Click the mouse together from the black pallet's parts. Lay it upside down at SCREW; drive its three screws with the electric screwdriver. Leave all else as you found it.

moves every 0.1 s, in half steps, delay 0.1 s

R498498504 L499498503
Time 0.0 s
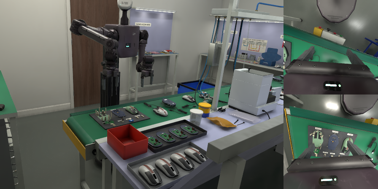C519 R455617617500600500562500578110e393521648 L519632698500600500562500578110e505611781

B501498497
B505491489
B509482477
B513473465
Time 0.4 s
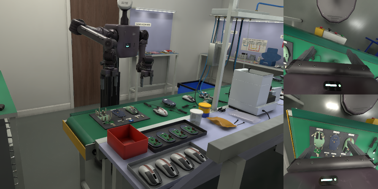C519 R451616616500600500564500577110e391521647 L517632694500600500564500577110e505611778

B517465456
L496500498 B520458448
B522453440
B523449434
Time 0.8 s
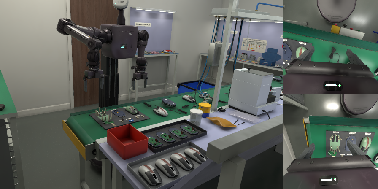C519 R420617597500600500576500565110e365521638 L499632663500600500576500565110e500611748

B524446431
B525445430
B525445430
B524447432
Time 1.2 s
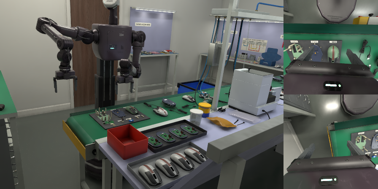C519 R383617583500600500587500550110e341521635 L472632635500600500587500550110e492611721

B523450436
B521454442
B518460449
B515468458
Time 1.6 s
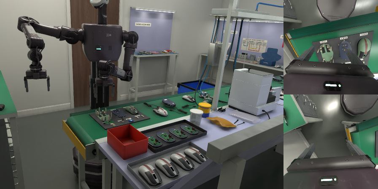C519 R344617577500600500595500532110e311521636 L441632611500600500595500532110e476611691

B512476468
B508485480
B504493491
hold
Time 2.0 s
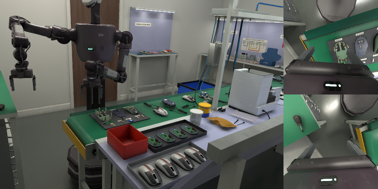C519 R325617577500600500597500524110e295521639 L425632602500600500597500524110e465611677

hold
hold
hold
hold
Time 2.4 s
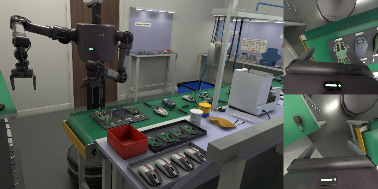C519 R326617578500600500597500524110e295521639 L426632602500600500597500524110e465611677

hold
hold
hold
R502496503
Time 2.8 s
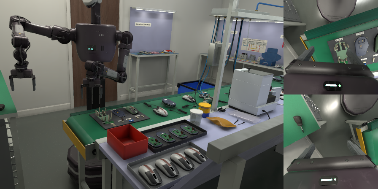C519 R326617577500600500597500524110e295521639 L426632602500600500597500524110e465611676

R500498504
L499498498497502499500
L496494491494506499500
L493490478487510499500
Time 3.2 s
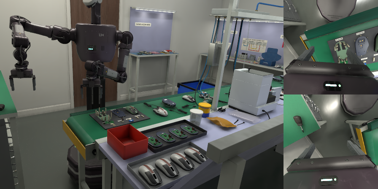C519 R326617577500600500597500524110e295521639 L425632601500600499597500523110e465611676

L489484464479518497500
L480476451472526494500
L471468440467532493500
L464462433460538493500
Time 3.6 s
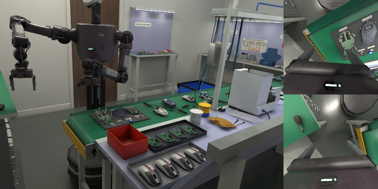C519 R326617577500600500597500524110e295521639 L422628592503598482600499507110e468610672

L456456431456546490500
L445450433454554487500
L435446437453560485500
L426448445450566482500
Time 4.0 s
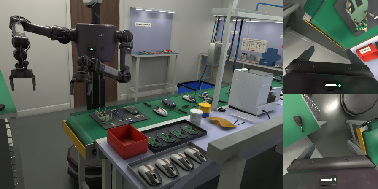C519 R326617577500600500597500524110e295521639 L410618577498587450595486473110e474606661

L421454458451572479500
L423466473455576474500
L428482487460578471500e541442435
L439500501467580467500e541434435
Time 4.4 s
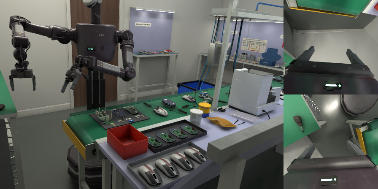C519 R326617577500600500597500524110e295521639 L391610568475566429558451435110e485594643

L458522513472580461500e541428442
L483540518480578458500e542422447
L511554521488574455500e541416452
L544564519496568453500e541414460
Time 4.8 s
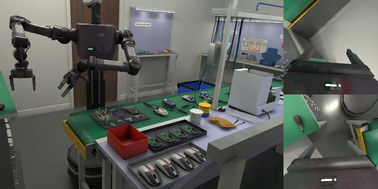C519 R326617577500600500597500524110e295521639 L386616570458565437505432427110e492581634

L573568517503560453500e538412466
L600564514510552453500e535410473
L622554512516544454500e530410480
L639540508518536458500e528414489
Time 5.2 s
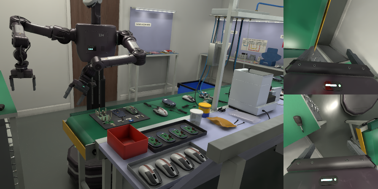C519 R326617577500600500597500524110e295521639 L404631573461582458450443435110e501562626

L646524508522528460500e525418494
L646508508524520463500e517422496
L642496510523514469500e514430500
Re502496496 L632486512521508474500e515436505
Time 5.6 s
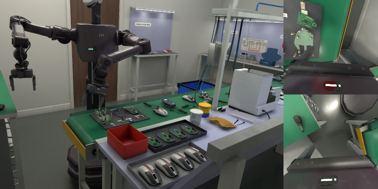C519 R326617577500600500597500524110e295521639 L435635574480596479425471440110e508544625

L617478515521504477500e509442506
L601474513519500481500e503452505
L582474513515498486500e504462507
L565476513512498490500e504468507
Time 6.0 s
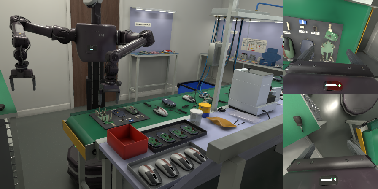C519 R326617577500600500597500524110e295521639 L460631577495600494421492439110e512531628

L548482512510498493500e499480503
L532488508507498496500
L515494505
hold
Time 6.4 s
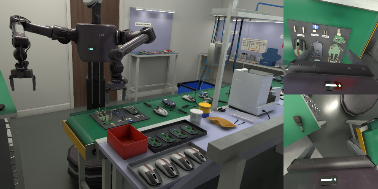C519 R326617577500600500597500524110e295521639 L469627579500600500422500438110e513526629

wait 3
L500498504
L502498506
hold
hold
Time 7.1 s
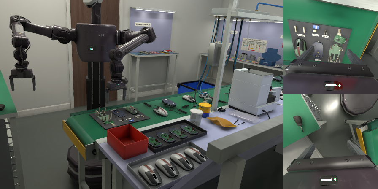C519 R326617577500600500597500524110e295521639 L469627579500600500422500438110e514526630

hold
L502498484500492500460
L502498463500484500460
L502500437499474498460
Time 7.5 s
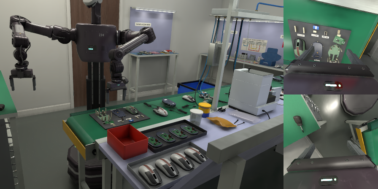C519 R326617577500600500597500524110e295521639 L469627576500600500424500434110e513526629

L502504422499466498500
L501518435500472500460
L503534460500482500460
L504546483497492499460
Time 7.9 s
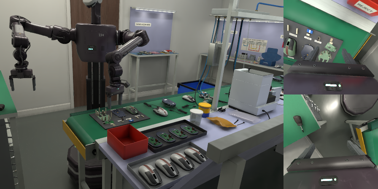C519 R326617577500600500597500524110e295521639 L469630562500600501440501420070e503531623

L503554498497498499460
L502558503498500501464
L502558503
R499498503 L499558503
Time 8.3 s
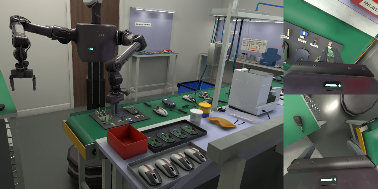C519 R326617577500600500597500524110e295521639 L470643560500600500441500419013e499538621

L499556503
L502542503
L502526503
L502512503
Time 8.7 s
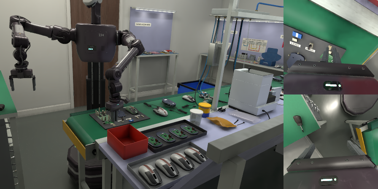C519 R326617577500600500597500524110e295521639 L469654560500600500441500419012e495547620

hold
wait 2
L500500504
L500502507
L498508508
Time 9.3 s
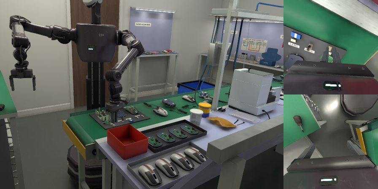C519 R326617577500600500597500524110e295521639 L469655560500600500441500419012e495547620

L500512507500502500500
L502514506
L500514504
L500512504
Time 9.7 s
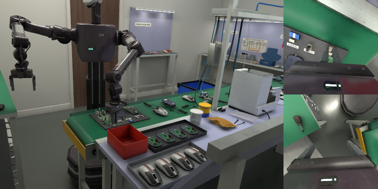C519 R326617577500600500597500524110e295521639 L469657561500600500441500420012e495549621

L502506503
hold
hold
L500498504500500500497
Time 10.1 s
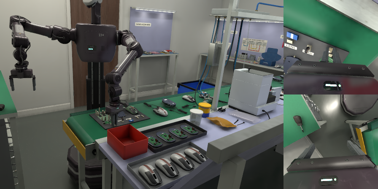C519 R326617577500600500597500524110e295521639 L469659561500600500441500420012e494550621

hold
hold
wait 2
L502498503500500500497
hold
